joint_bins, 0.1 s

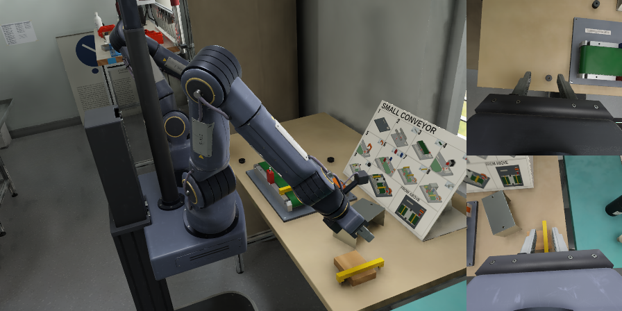R joints 73 5 29 129 -121 -14 -106, 376 -414 156, 61 0 -79, 0 -100 0, 32. L joints -18 -17 -44 141 139 -22 1, 309 339 173, 47 0 -88, 0 -100 0, 54. Torso joints 577. Base. Camera -95 -1020 789, 24 85 -47, 94 -32 -11

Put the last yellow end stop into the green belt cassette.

135 137 135 129 151 135 101 74 128 128 128 128 128 128 128 125 128 128 128 128
